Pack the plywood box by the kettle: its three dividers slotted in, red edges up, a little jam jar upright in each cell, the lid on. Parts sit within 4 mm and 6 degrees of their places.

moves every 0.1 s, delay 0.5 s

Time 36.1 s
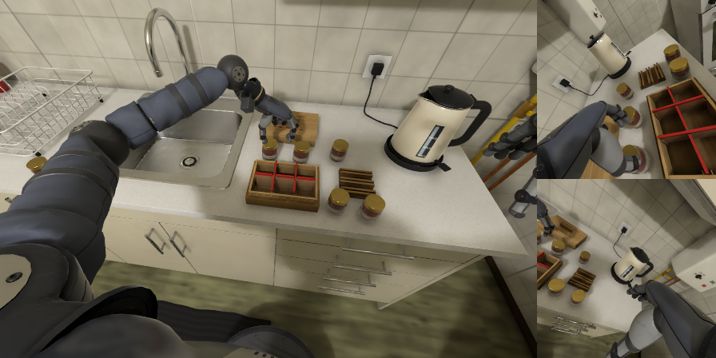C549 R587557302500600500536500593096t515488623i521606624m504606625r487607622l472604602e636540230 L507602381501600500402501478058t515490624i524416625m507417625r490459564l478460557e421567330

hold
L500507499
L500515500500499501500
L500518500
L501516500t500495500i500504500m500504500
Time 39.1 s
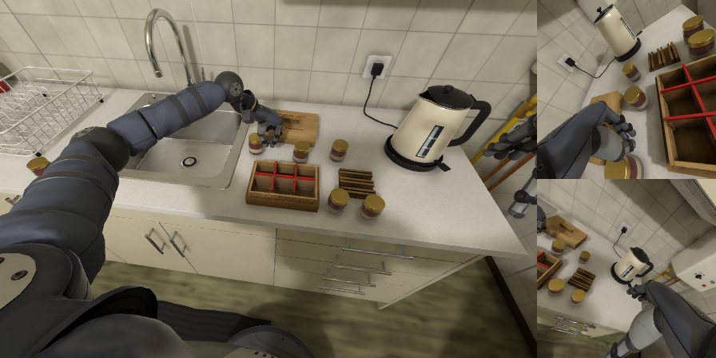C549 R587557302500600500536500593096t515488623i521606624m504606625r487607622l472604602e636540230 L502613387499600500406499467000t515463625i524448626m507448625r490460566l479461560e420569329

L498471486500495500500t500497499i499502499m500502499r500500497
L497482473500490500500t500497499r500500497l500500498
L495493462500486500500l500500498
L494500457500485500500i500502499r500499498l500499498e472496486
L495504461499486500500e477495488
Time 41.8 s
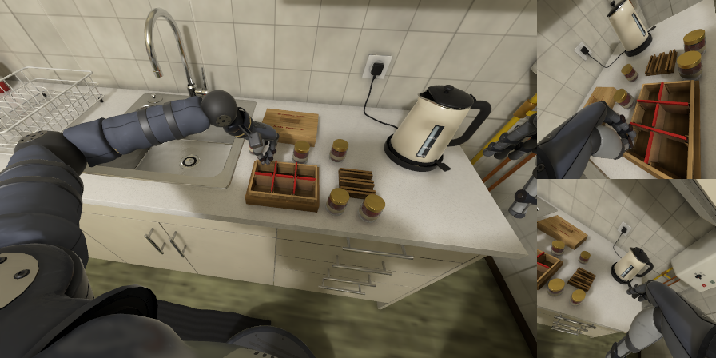C549 R587557302500600500536500593096t515488623i521606624m504606625r487607622l472604602e636540230 L499609363500600500420500440000t515459624i524450625m506450625r490459560l479459555e404566322

L500498500t500503500i500495501m500494501r500500501l500501501
Lt500517501i502482502m501481501r500500502l500500502
L500496500t500527500i501474501m501470501r500502503l500500502
L499487500t500524500i500476500m500477500r500501503l500500502
L496477501500498500500t500496499i498502498m499502499l500500502
L484474504500493500500t500496500i499503499m499505499r500500502
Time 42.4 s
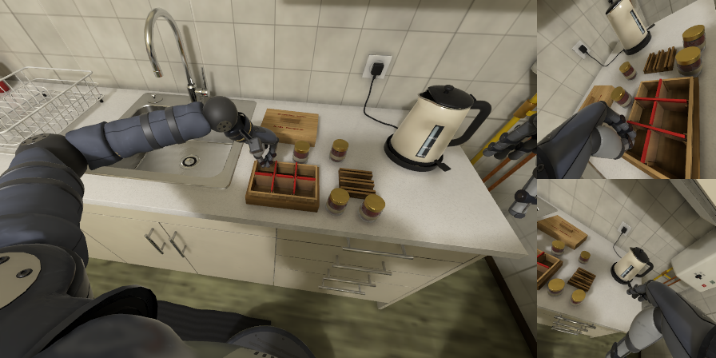C549 R587557302500600500536500593096t515488623i521606624m504606625r487607622l472604602e636540230 L499611363500600500420500440000t515459624i524450625m506450625r490459560l479459555e404567321

L470477506500487500500t500505500i499494499m500496499r500500502l500500501
L461485508500483500500t500514500i500485500m500487500r500499502l501501502
L457495508500482500500m500489500
L457501509500482500500i500495500l500501501
L457501509500481500500
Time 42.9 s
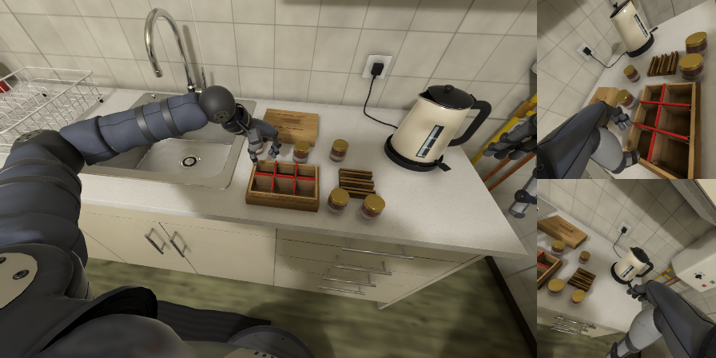C549 R587557302500600500536500593096t515488623i521606624m504606625r487607622l472604602e635540230 L498604364500600500421500438035t515478625i524429626m506428626r490460564l478460558e404565322

L457501509500481500500
L457500509500481500500
L457501509500481500500
L457501509499481500500
L456501510499482501500
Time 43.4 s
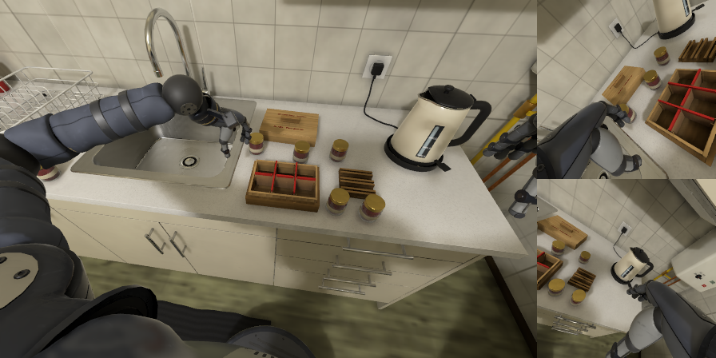C549 R587557302500600500536500593096t515488623i521606624m504606625r487607622l472604602e636540230 L476600368500600500445500417059t515490625i524416626m506416625r491460567l479461560e392560313

L457501509500482501500
L457500509500481500500
L457500509500481500500
L457501509500481501500
L457501509500481501500
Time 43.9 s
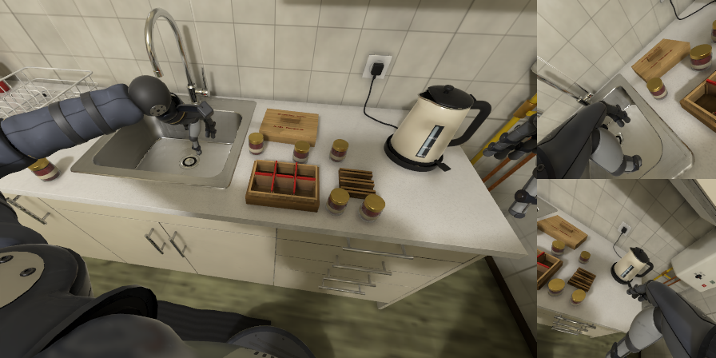C549 R587557302500600500536500593096t515488623i521606624m504606625r487607622l472604602e636540230 L451600374500600500480500402059t515490625i524416626m506416625r491460567l478461560e381555301

L457500509500481500500
L457500509500481500500
L457501509500481501500
L457501509500482501500
L457501509500482500500
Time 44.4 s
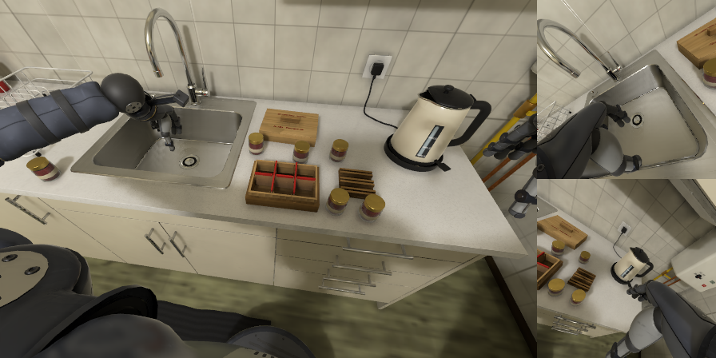C549 R587557302500600500536500593096t515488623i521606624m504606625r487607622l472604602e636540231 L430601378500600500512500401059t515490625i524416626m506416625r491460567l478461560e377552295

L457500509501481500500
L457500508501481501500
L457500507500481501500
L457501506500481500500
L457501503500481500500
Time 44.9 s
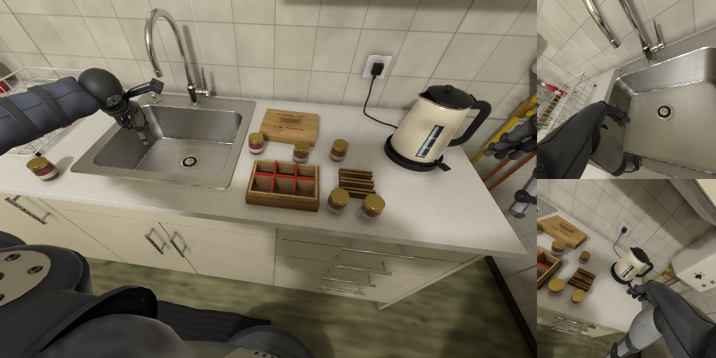C549 R587557302500600500536500593096t515488623i521606624m504606625r487607622l472604602e636540231 L406601384500600499545499411059t515490625i524416626m506416625r491460567l478461560e376550292

L457501500500481501500
L457501497500481501500
L457501494500482500500
L457501491500482500500
L457501487500481501500
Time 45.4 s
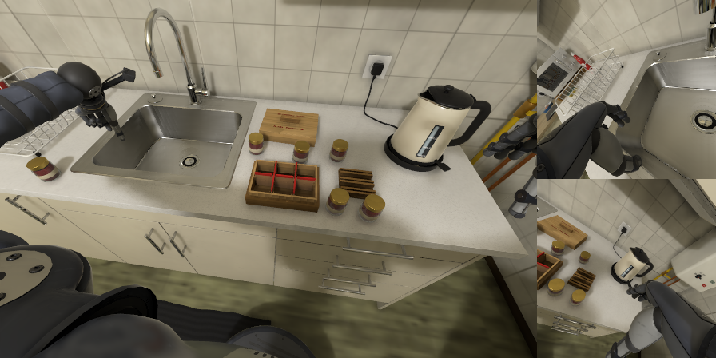C549 R587557302500600500536500593096t515488623i521606624m504606625r487607622l472604602e636540230 L381601388501600500576499435059t515490625i524416626m506416625r491460567l478461560e376551293

L457501483500481501500
L457501478500481500500
L457501475500481500500
L458501472500482501500
L461501471500483501500
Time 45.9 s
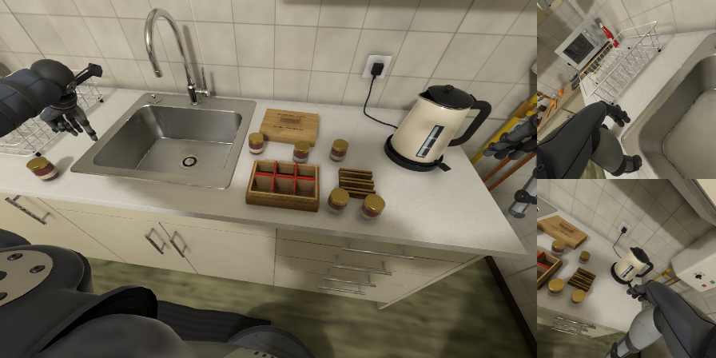C549 R587557302500600500536500593096t515488623i521606624m504606625r487607622l472604602e636540230 L360602385501600500592499462059t515490625i524416626m506416625r491460567l478461560e377551294

L469501475500487500500
L478500482500491500500
L489500491500495500500
hold
hold
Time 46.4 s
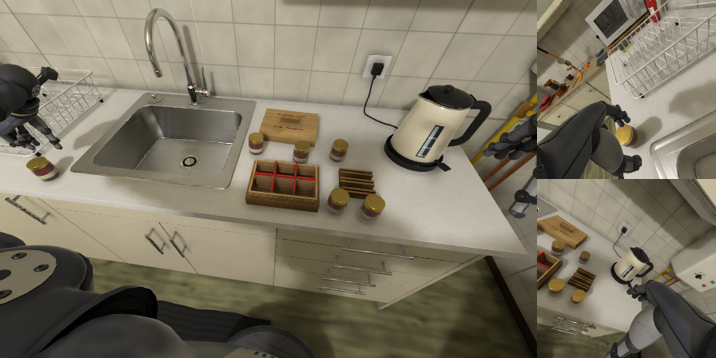C549 R587557302500600500536500593096t515488623i521606624m504606625r487607622l472604602e636540230 L337603372500600500600500495059t515490625i524416626m506416625r491460567l478461560e375550291

hold
L501507500499500501500
L501514501
L501517501
L500516501t500495500i500504500m500504500
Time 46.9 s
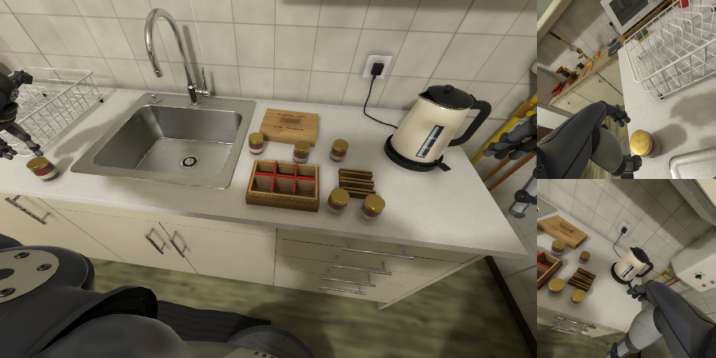C549 R587557302500600500536500593096t515488623i521606624m504606625r487607622l472604602e636540230 L329603366500600500600499507059t515490625i524416626m506416625r491460567l478461560e374548289

L500513500t500494500m500505500
L500511499t500494500i500505500m500505500
L500507499t500496500i500505500m500505500
Lt500496500i500505500m500505500
Lt500496500i500505500m500505500
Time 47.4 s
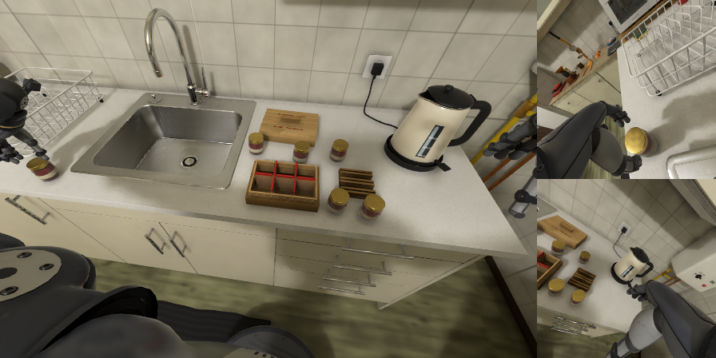C549 R587557302500600500536500593096t515488623i521606624m504606625r487607622l472604602e636540230 L329609366500600499600500507059t515490625i524416626m506416625r491460567l478461560e375549290

Lt500502500i500502500m500505500
Lt500497499i500502499m500502499r500500499
Lt501490498i499504499m500503498r500500497l501499498
Lt501483497i499506499m500504498
Lm500506498r500500497l501500497
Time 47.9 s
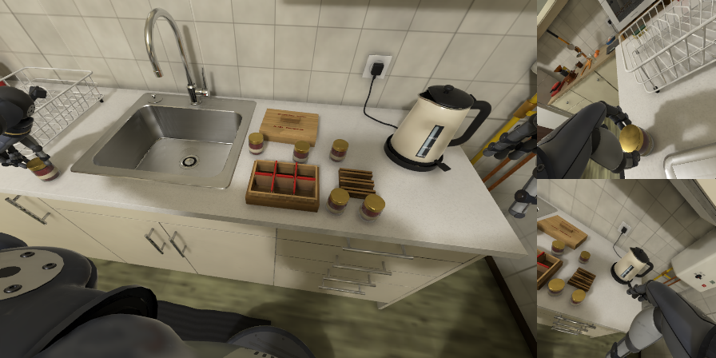C549 R587557302500600500536500593096t515488623i521606624m504606625r487607622l472604602e636540230 L329613366500600499600501507044t515483625i524424626m506424626r491460567l478461560e375550291

Li500508499m500507499r499500497l500500497
hold
Li499508499r500500497l500500498
Ll501499498
Lr500499497l501499498
hold
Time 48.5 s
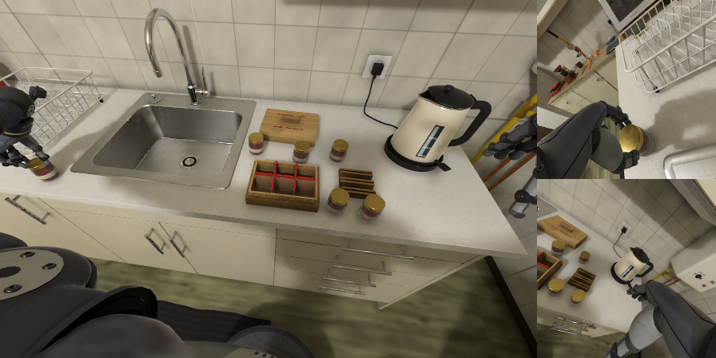C549 R587557302500600500536500593096t515488623i521606624m504606625r487607622l472604602e636540230 L329613366500600499600500507042t515481624i524424625m506425625r491460564l479460558e375550290

Lr500499497l500500498
Le500501500
Le500501500
Lr499499499l500499499e500500500
Le500500500
L500500500e500500500
Le499500499
